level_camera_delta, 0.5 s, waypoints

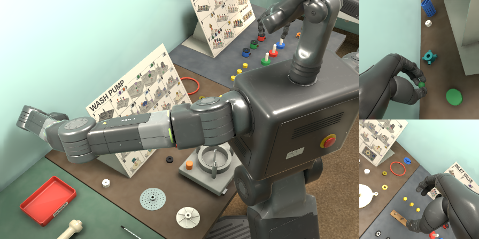R 345 786 1189, 0 100 -1, -90 1 44, 62, tips 15 8 124, 24 85 125, 6 85 125, -9 40 66, -21 39 59. L -410 1042 904, 1 100 -1, -22 -1 -98, 8, tips 16 -35 124, 24 -58 125, 6 -59 125, -10 -42 56, -22 -42 51. Base. Camera 1927, 0 72 69, 100 -1 0

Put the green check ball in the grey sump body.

R500500500500500500499t500500500i500500500m500500500r500500500l500500500 L523398467500512499492t501490497i499505498m500506497r500500500l501501500 B500500500
